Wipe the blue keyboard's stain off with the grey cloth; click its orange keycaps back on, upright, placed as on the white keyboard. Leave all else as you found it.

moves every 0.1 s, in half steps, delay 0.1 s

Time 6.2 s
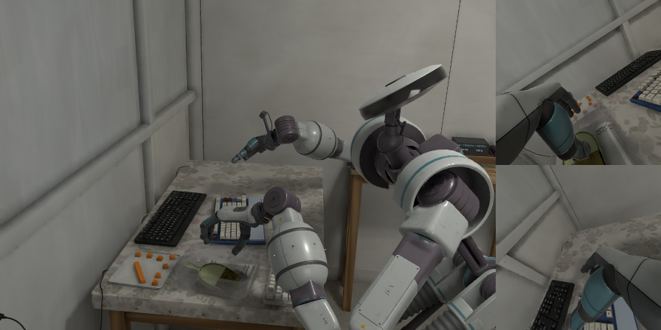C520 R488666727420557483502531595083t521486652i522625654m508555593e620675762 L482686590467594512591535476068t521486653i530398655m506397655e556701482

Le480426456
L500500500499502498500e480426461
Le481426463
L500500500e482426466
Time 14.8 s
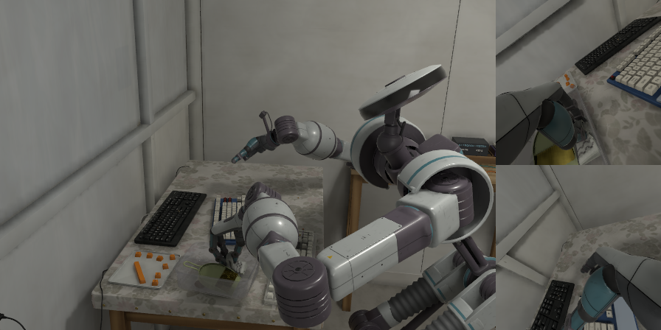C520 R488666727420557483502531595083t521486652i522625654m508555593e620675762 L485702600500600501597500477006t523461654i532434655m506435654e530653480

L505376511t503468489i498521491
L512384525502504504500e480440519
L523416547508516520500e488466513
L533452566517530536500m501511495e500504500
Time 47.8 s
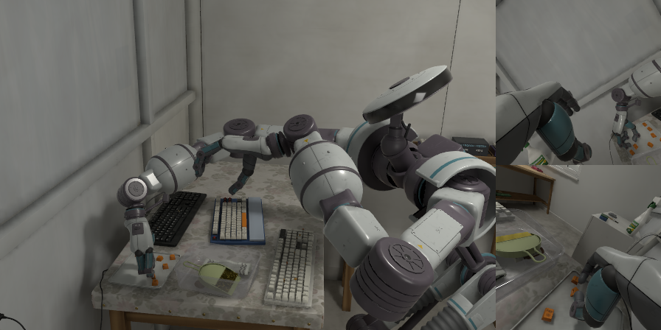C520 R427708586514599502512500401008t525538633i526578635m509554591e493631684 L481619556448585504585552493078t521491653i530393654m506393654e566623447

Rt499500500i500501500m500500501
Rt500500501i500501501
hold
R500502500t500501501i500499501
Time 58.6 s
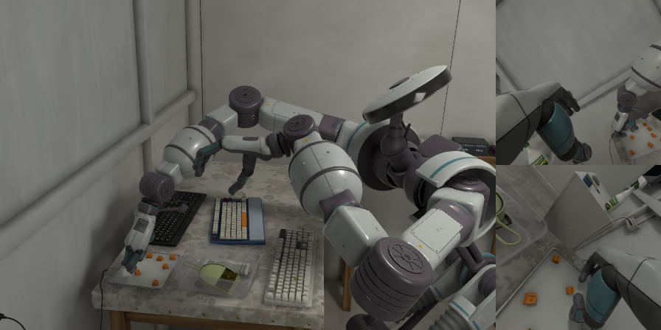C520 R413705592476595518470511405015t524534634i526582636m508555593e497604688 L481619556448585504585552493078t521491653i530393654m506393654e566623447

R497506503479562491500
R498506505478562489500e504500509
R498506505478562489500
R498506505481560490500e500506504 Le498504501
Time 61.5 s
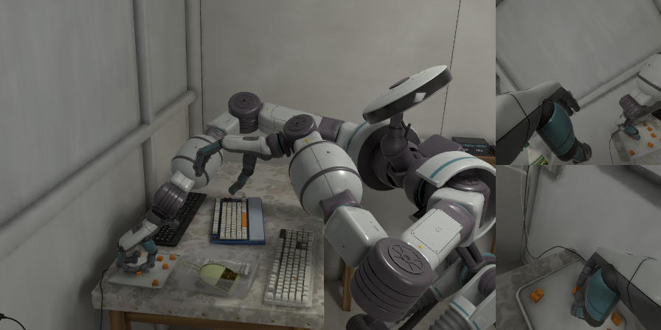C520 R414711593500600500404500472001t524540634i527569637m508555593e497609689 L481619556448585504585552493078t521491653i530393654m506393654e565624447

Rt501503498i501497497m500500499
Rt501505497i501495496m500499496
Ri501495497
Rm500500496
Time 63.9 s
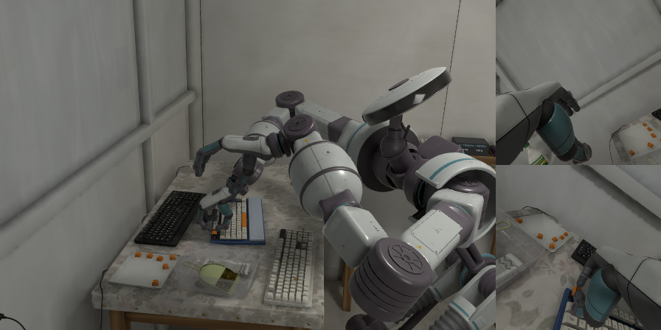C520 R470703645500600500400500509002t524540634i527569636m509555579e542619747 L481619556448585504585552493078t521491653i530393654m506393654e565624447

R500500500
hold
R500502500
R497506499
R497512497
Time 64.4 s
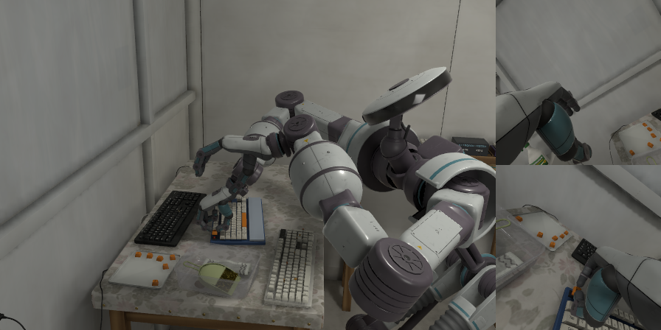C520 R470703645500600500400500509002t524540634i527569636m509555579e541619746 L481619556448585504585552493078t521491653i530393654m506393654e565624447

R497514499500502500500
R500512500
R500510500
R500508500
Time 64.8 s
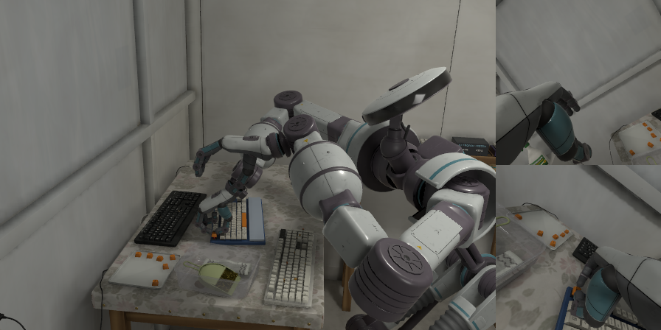C520 R470706645500600500401500510002t524540634i527569636m509555579e540619745 L481619556448585504585552493078t521491653i530393654m506393654e565624447

R500506500
R500504500
Rt500505499i500498500m500501500
hold
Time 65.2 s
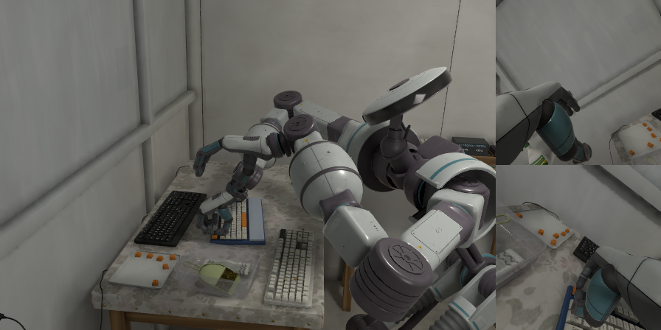C520 R470707645500600500400500510000t524542633i528565633m509555579e540619745 L481619556448585504585553493078t521491653i530393654m506393654e565624447

Rt501504499
hold
hold
R498500501
hold
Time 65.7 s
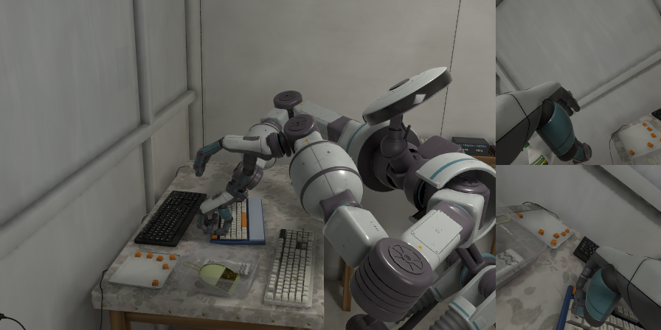C520 R470707645500600500400500510000t524542633i528563634m509556579e540619745 L481619556448585504585553493078t521491653i530393654m506393654e565624447

Rt500505499i500498500
hold
Rt501505499
R500500500
hold
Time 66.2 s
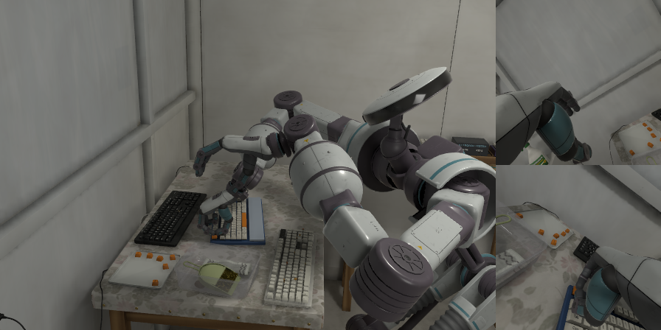C520 R470706645500600500400500510000t524543633i528562634m509556579e540619745 L481619556448585504585553493078t521491653i530393654m506393654e565624447

R498502501t501506498i501498499
Rt501506498
hold
Rt500503499i499503500m500499503
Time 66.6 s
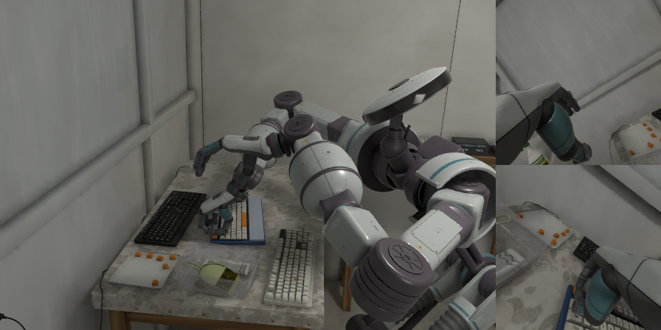C520 R471706645500600500400500510000t524544633i529561634m509556579e540619745 L481619556448585504585553493078t521491653i530393654m506393654e565624447

R496502500t500498499i498510501m500500507
Rt500494501i498515502m500499512
Rt501494501i498513502m500498510
Rt501495501i499509501m500500506
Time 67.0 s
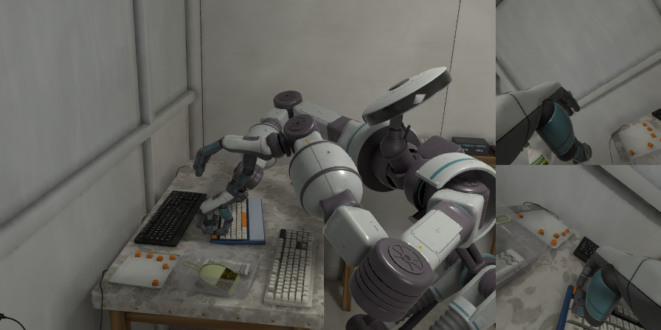C520 R470707645500600500400500510000t524542633i527570634m509555586e540619745 L481619556448585504585553493078t521491653i530393654m506393654e565624447

Rt500498500i499503500m500500503
hold
hold
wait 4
R500496504
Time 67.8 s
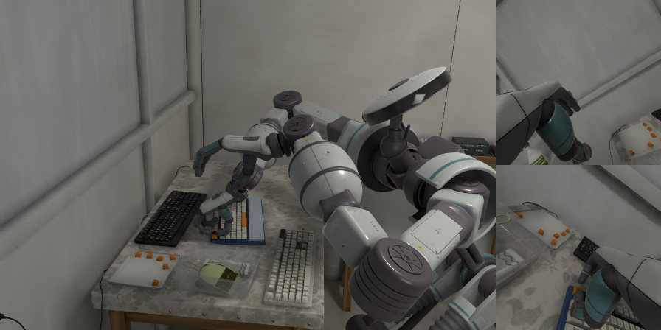C520 R470707645500600500400500510008t524538634i526578636m509554593e540619745 L481619556448585504585552493078t521491653i530393654m506393654e565624447

R500492506
R500492504
hold
hold
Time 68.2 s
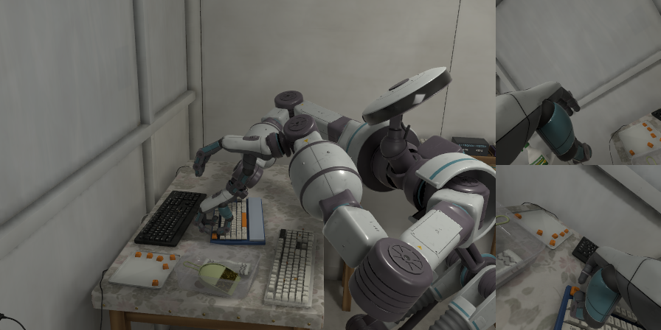C520 R470706646500600500401500510008t524538634i526578636m509554593e541619746 L481619556448585504585553493078t521491653i530393654m506393654e565624447

hold
Rt500505500i500496500
Rt500507500i501495500
R501500502i501495500
Ri501495500
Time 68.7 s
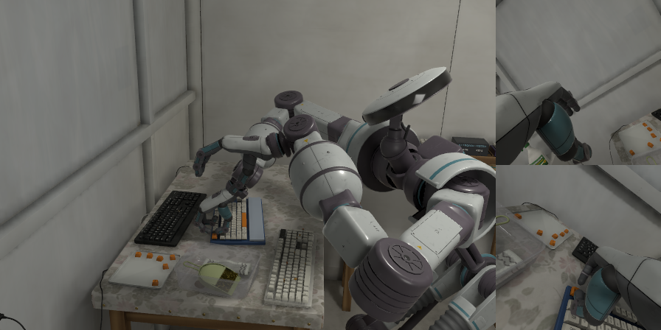C520 R470706646500600500401500510001t524543634i527574636m509554593e541619746 L481619556448585504585552493078t521491653i530393654m506393654e565624447

Rt500502500i500495500
Rt500503500i500495500
Rt500504500i500495500
R500504500t500504500i501496500
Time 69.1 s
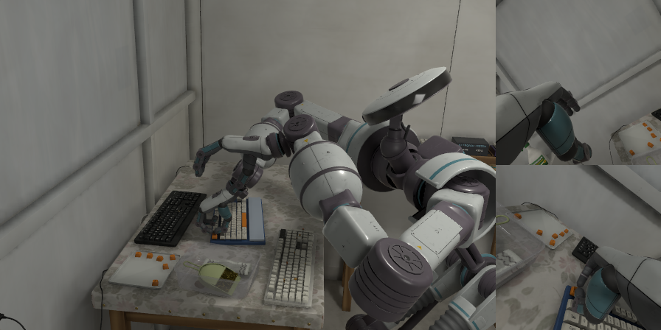C520 R470706646500600500400500510000t524546634i527569636m509554593e541619746 L481619556448585504585552493078t521491653i530393654m506393654e565624447

R500510500t500505499
R500514500t500502498i500497498
R500516500t501507496i501493496m500500497
R502518499500500500500t502512493i502488493m500499496
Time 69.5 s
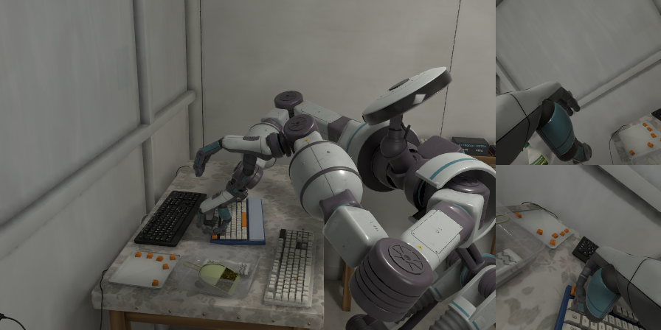C520 R470707646500600500401500510000t524549633i528565635m509554593e541619746 L481619556448585504585553493078t521491653i530393654m506393654e565624447

R502520499t503515492i503485492
R501522502m500500496
R501522502m500500496
R501524502m500500496
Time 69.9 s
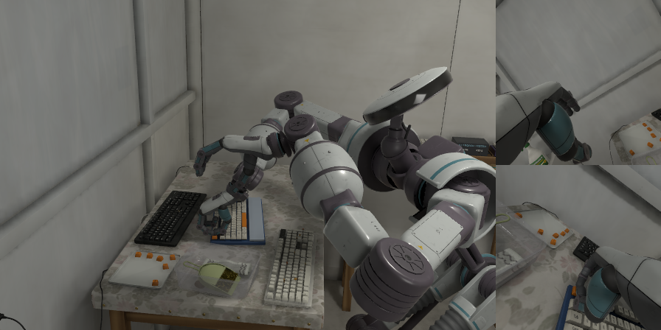C520 R470707645499600499400499510000t523550631i529563633m509554588e540619746 L482619556448585504585553493078t521491653i530393654m506393654e565624447

Ri502487493m500500496
Rm500500496
Rm500500496
Rm500500497
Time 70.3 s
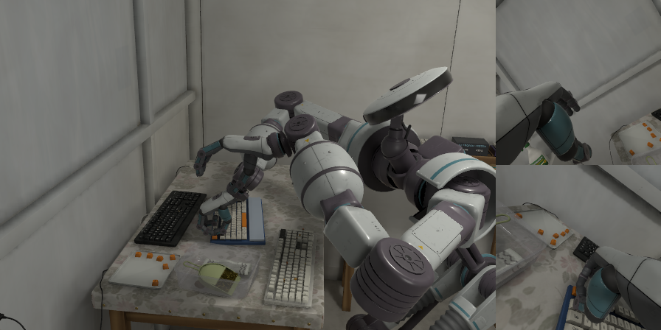C520 R470707645499600499400499510000t523550631i529563633m509554583e541619746 L482619556448585504585553493078t521491653i530393654m506393654e565624447

Rm500501497
R496500500500500500500i502488494
R496488500502504499500t503507497i501495497m500500502
R491474495501512502500t502494500i499508500m500500507
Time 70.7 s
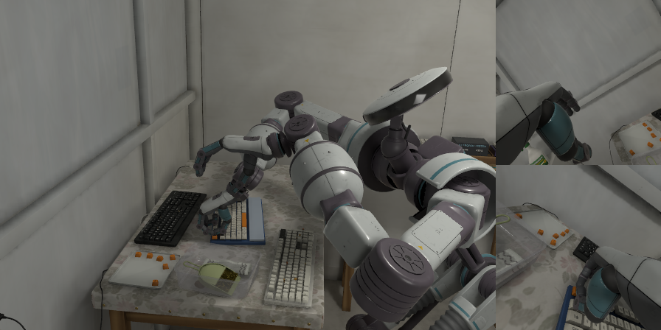C520 R470707645499600499400499510000t523550632i528563634m509555579e541619746 L481619556448585504585553493078t521491653i530393654m506393654e565624447

R484452481499530509500t502485501i498515501m500500507
R469436465496546517500t501484502i498515502m500500508
R458442455495556519500t500489502i498512502m500500507
R452460450494562517500m500500506e403458404
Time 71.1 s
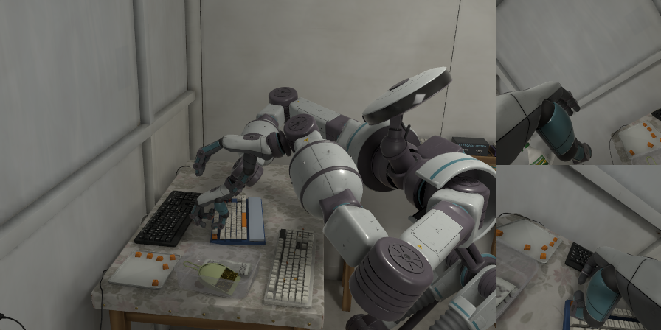C520 R465697641491600498406493532009t525536633i527578635m509554588e534614740 L481619556448585504585553493078t521491653i530393654m506393654e565624447

R447478450494566511500i499503500e398472392
R447488450491566506500e405482389
R447496448492566501500
R447510450493564494500
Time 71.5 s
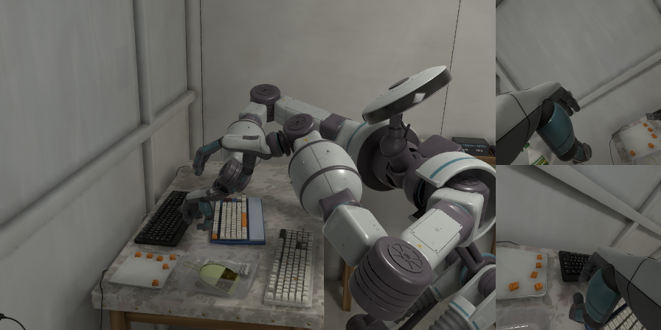C520 R454693631484599497429490570014t524534634i526582635m509554593e516608721 L481619556448585504585552493078t521491653i530393654m506393654e565623447

R443516450495564489500
R444528452498562484500
R449548454499558481500
R455562458499552481500e450546399
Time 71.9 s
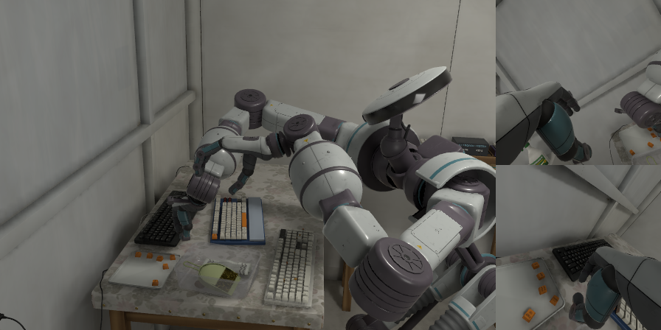C520 R444697621492600499466498594014t524534634i526582635m509554593e501608699 L481619556448585504585552493078t521491653i530393654m506393654e565623447

R470566473501536487500e465550430 Le500502500
R484554487500518494500
R497534499
R498504501
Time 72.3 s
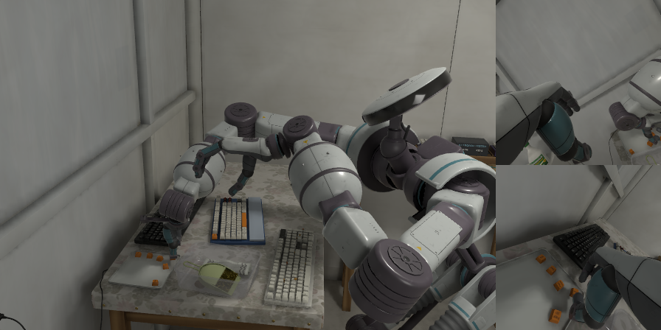C520 R439710617501600500487500599014t524534634i526582635m509554593e493617683 L481620556448585504585552493078t521491653i530393654m506393654e565624447

hold
hold
hold
hold
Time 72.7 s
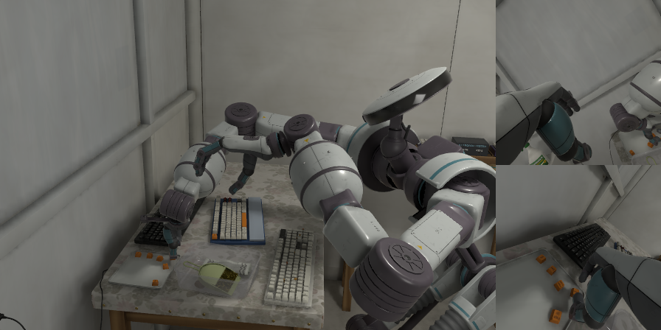C520 R439709617500600500487500599014t524534634i526582635m509554593e493617683 L481619556448585504585553493078t521491653i530393654m506393654e565624447

hold
R499500503
hold
hold
hold
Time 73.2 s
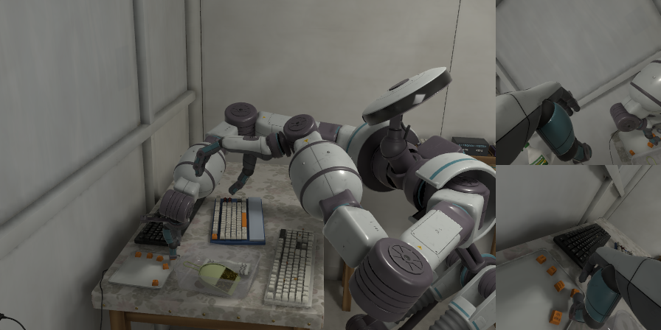C520 R439709617500600500487500599014t524534634i526582635m509554593e493617684 L481619556448585504585552493078t521491653i530393654m506393654e565624447

R503508497t500504499i501497500
R504516494t500506499i501495500
R502514495
Rt500502500i500495500
R499500498i500495500
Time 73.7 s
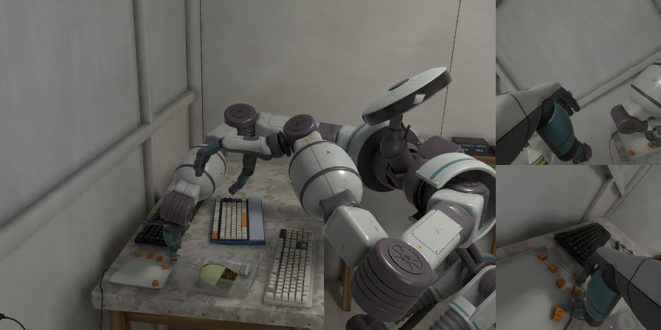C520 R439712616500600500487500599007t524539633i527578635m509554593e493618683 L481619556448585504585552493078t521491653i530393654m506393654e565624447

Ri500495500
Rt500502500i501495500
Rt500504500i501495500
Rt500504500i501495500
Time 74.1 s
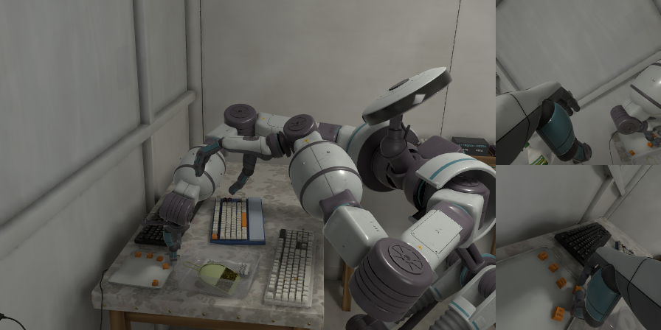C520 R439712616500600500487500599003t524540633i527572635m509554593e493618682 L481619556448585504585553493078t521491653i530393654m506393654e565624447

Rt500501500i500498500
Rt500501499i500498499m500500499
Rt500504498i500497498m500500496
hold
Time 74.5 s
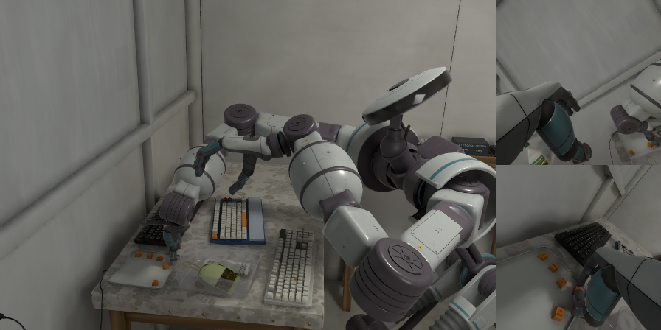C520 R439712616500600499487500599001t524541633i527570636m509554592e493618682 L481619556448585504585553493078t521491653i530393654m506393654e565624447

Rt501506498i501495498m500500496
Rm500500496
R503488507501498502500m500500496
R507466517502494506500m500500496
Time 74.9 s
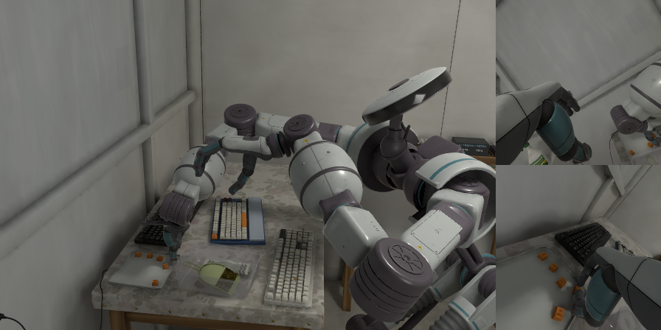C520 R439711616500600500487500599001t524541634i527570636m509554587e493618682 L481619556448585504585553493078t521491653i530393654m506393654e565624447

R517444543503484514500
R532436578505472524500i501495497m500500496e549460605
R543444610509462529500e569470638
R549458625513458532500m500500496
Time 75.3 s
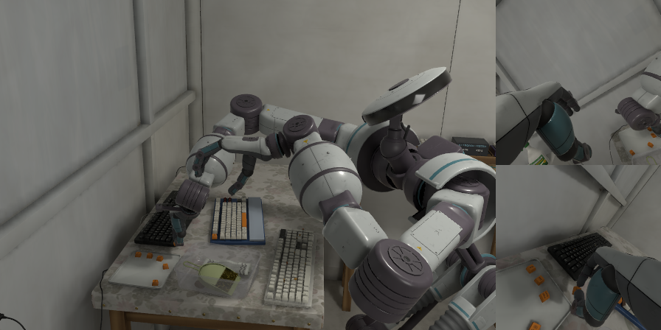C520 R443701627488599502473495596001t524541634i527570636m509554582e498612694 L481619556448585505585552493078t521491653i530393654m506393654e565624447

R549470627514456529500
R549478625514456524500t500505498m500501498
R544484620516460517500
R541490611515464511500
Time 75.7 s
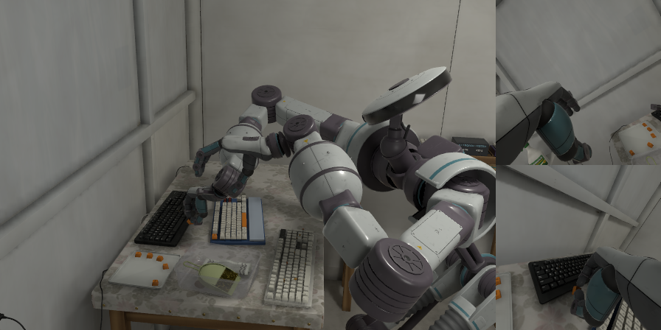C520 R452694652469595505448479583001t524541634i527570636m509555579e517610724 L481619556448585505585553493078t521491653i530393654m506393654e565624447

R535494602514466507500
R531498593512470504500
R528500586510472498500
R527498582509474496500
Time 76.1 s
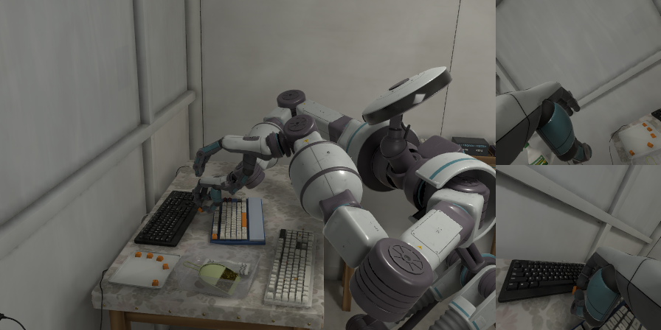C520 R459693672464593506432469566001t524541634i527570636m509555579e544618748 L481619556448585505585553493078t521491653i530393654m506393654e565624447

R526500580508472493500
R525502583507472491500e653602552
R526502585506472487500e649594537
R528504595506470483500e645586523
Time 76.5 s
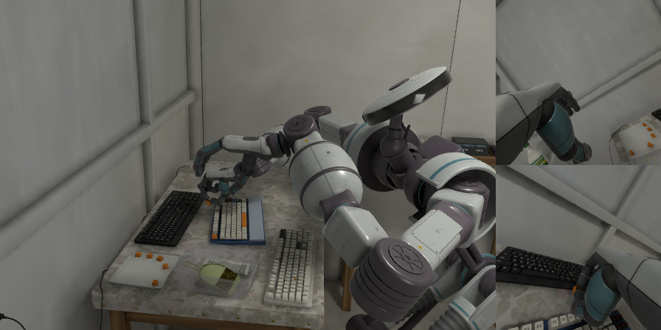C520 R464693689469595505419470550001t524541634i527570636m509555579e573636761 L481619556448585504585553493078t521491653i530393654m506393654e565624447

R529508609505464476500e643576513
R532516621503458471500e629558504
R533524625502456467500e601532500
R530530611498460468500e566512499
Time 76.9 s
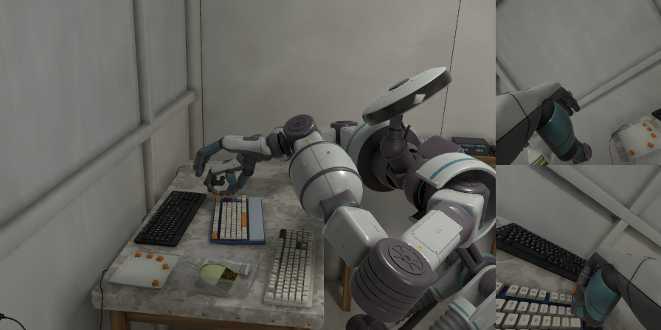C520 R471696711485599502405485527001t524541634i527570636m509555579e600651764 L481619556448585504585553493078t521491653i530393654m506393654e565624447

R521538578497472477500e537500500
R511536543498484486500
R503522518
hold
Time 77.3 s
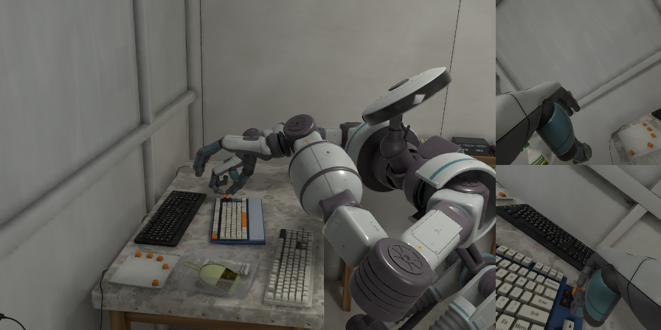C520 R476703725500600499400500510001t524541634i527570636m509555579e610652764 L481619556448585504585553493078t521491653i530393654m506393654e565624447

hold
hold
R501506502
R499512503
R499514503
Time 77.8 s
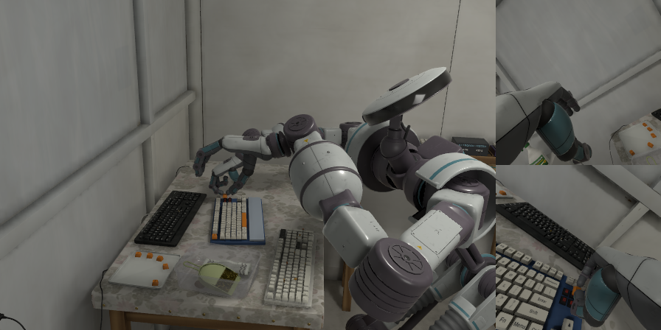C520 R476703725500600500400500510001t524541634i527570636m509555579e610652764 L481619556448585504585553493078t521491653i530393654m506393654e565624447

R500512500
R500510500
R500508500
R500506500
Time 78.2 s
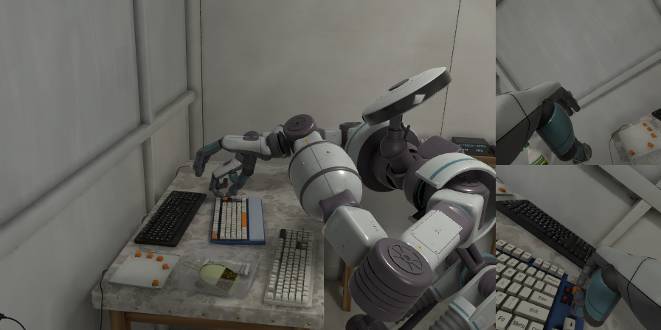C520 R476706725500600500400500510001t524541634i527570636m509555579e610652764 L481619556448585504585552493078t521491653i530393654m506393654e565624447

Rt500505498
Rt500503499i500498500
Rt500499501i500501502m500499514
Rt500502501i500500502
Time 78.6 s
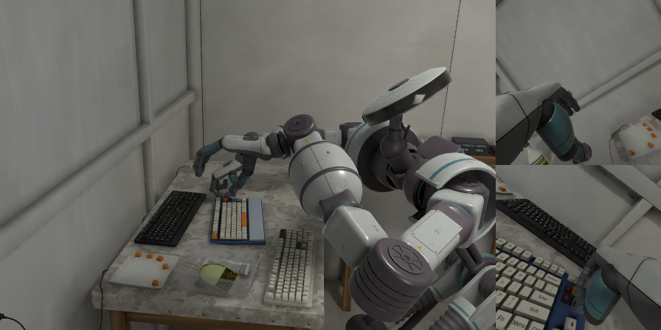C520 R476707725500600500400500510000t524546632i528565633m509555579e610653764 L481619556448585504585552493078t521491653i530393654m506393654e565624447

Rt500503501
Rt500501501i499504501
Rt500496500i498509500
Rt500492501i498511500
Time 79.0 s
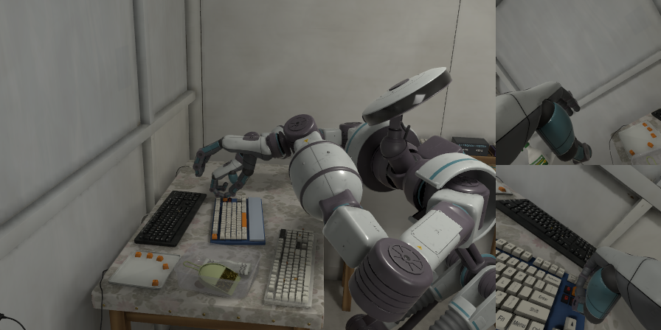C520 R476706725500600500400500510000t524548633i528566635m509554593e610653764 L481619556448585504585553493078t521491653i530393654m506393654e565624447

Rt500490500i499511500
Rt500492501i499505500
Rt500494500
Rt500498500
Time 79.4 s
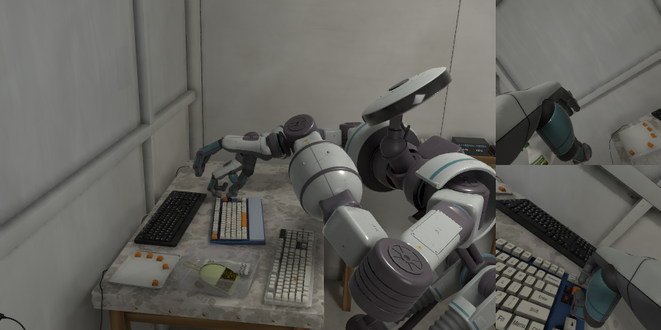C520 R476707725500600500400500510007t524539633i526578635m509554593e610653764 L481619556448585504585552493078t521491653i530393654m506393654e565624447

Rt500501500
hold
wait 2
R501496502
R502492504i500500501
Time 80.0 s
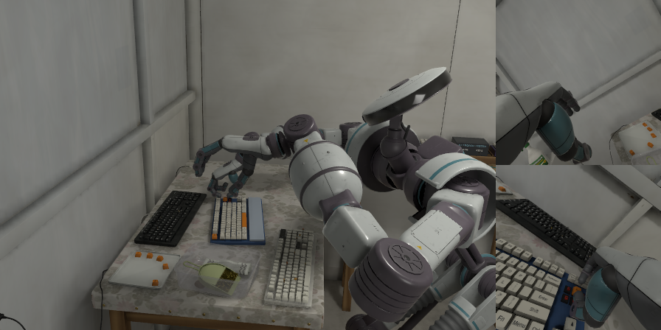C520 R476707725500600500400500510008t524538633i526578635m509554593e610653764 L481619556448585504585552493078t521491653i530393654m506393654e565624447

R502492504
hold
hold
R498500501i500498500
Rt500504500i501495500
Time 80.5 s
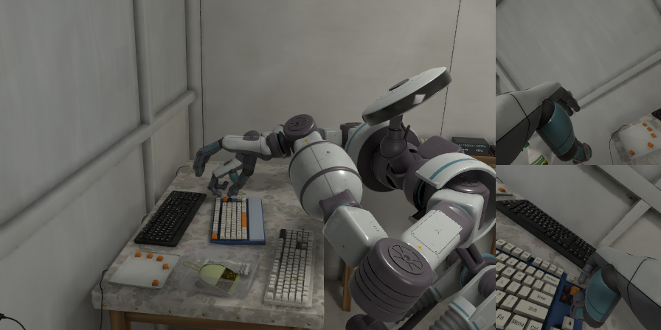C520 R476705726500600500400500510008t524538634i526578636m509554593e610653764 L481619556448585504585553493078t521491653i530393654m506393654e565624447

Rt500505500i501494500
R501500502i501494500
Rt500503500i501494500
Rt500503500i501494500
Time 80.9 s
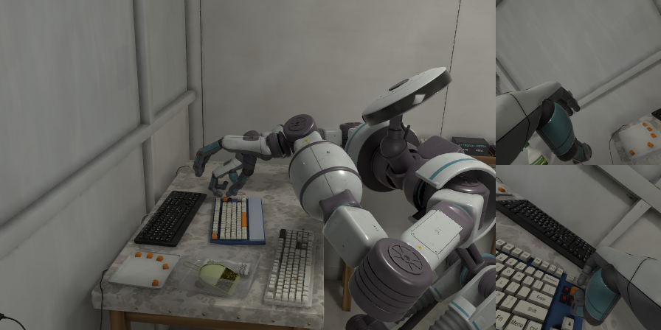C520 R476705726500600500400500510001t524542634i527572636m509554593e610653764 L481619556448585504585552493078t521491653i530393654m506393654e565624447

Rt500503499i501494499
Rt500504499i500496499
R500506500t500504500
R500512500t500504500
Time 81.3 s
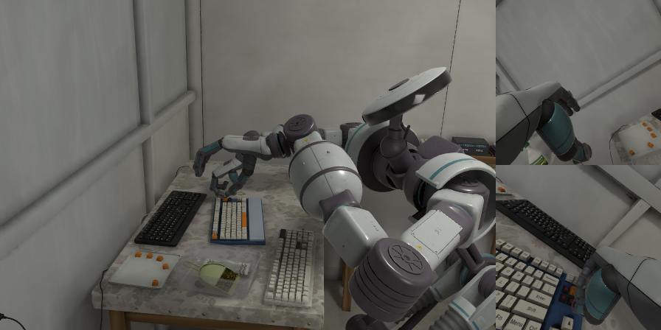C520 R476705726500600500400500510000t524546633i528565635m509554593e610653764 L481619556448585504585552493078t521491653i530393654m506393654e565624447

R500516500t500504500
R500516500t500501499i500499500
R500520500t501506497i501493497m500500498
R500522500t502512494i502488494m500499496
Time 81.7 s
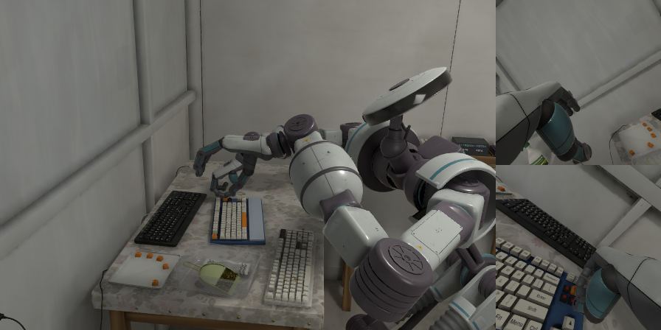C520 R476707726499600500400499510000t524548633i528565635m509554593e610653764 L482619556448585504585553493078t521491653i530393654m506393654e565624447

R500524500t503515492i503486492
R502524499m500500496
Rm500500496
R501526502m500500496
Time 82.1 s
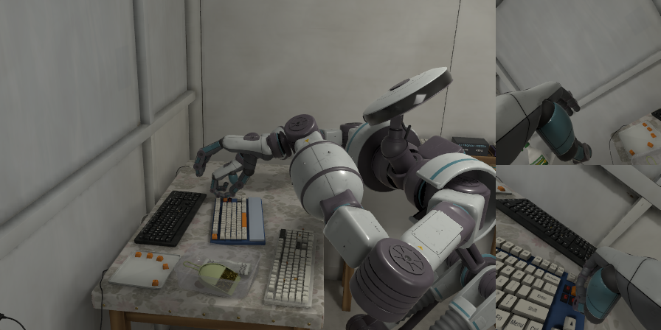C520 R476707726499600500400499510000t523549631i529562633m509554589e610653764 L482619556448585504585553493078t521491653i530393654m506393654e565624447

Rm500500496
R502528504m500500496
Rm500500496
Rm500500496
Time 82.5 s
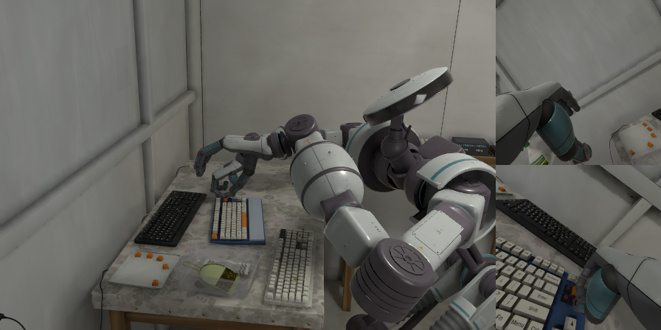C520 R476707726499600499400499510000t523549631i529562633m509554583e610653764 L482619556448585504585553493078t521491653i530393654m506393654e565624447

Rm500501497
hold
Rm500502499
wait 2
R495494489501496502500t503514494i502489494
